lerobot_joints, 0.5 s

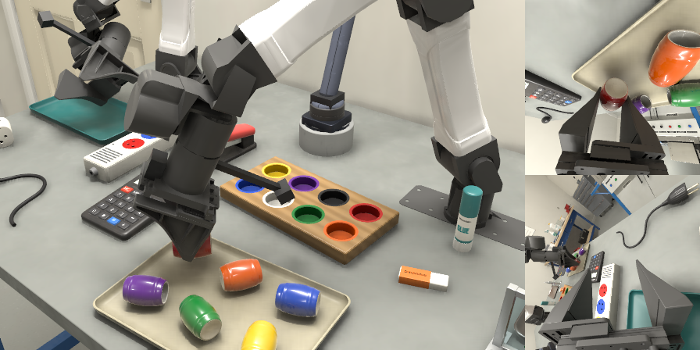R joints -66 -8 149 64 22 102, 280 -367 121, 79 52 -34, 26 -77 -58, 75. L joints 35 21 100 33 85 -11, 403 56 39, 31 -32 -90, 73 69 1, 37. Camera 806 528 520, -65 -55 -52, -64 77 -2
{"right_j1.pos": -66.3, "right_j2.pos": -8.4, "right_j3.pos": 149.3, "right_j4.pos": 63.8, "right_j5.pos": 22.0, "right_j6.pos": 101.5, "right_grip.pos": 100, "left_j1.pos": 34.6, "left_j2.pos": 20.6, "left_j3.pos": 100.3, "left_j4.pos": 33.5, "left_j5.pos": 85.0, "left_j6.pos": -10.9, "left_grip.pos": 49}

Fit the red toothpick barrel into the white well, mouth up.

{"right_j1.pos": -66.3, "right_j2.pos": -8.4, "right_j3.pos": 149.3, "right_j4.pos": 63.8, "right_j5.pos": 22.0, "right_j6.pos": 101.5, "right_grip.pos": 100, "left_j1.pos": 32.6, "left_j2.pos": 21.8, "left_j3.pos": 96.6, "left_j4.pos": 39.1, "left_j5.pos": 75.7, "left_j6.pos": -30.8, "left_grip.pos": 45}
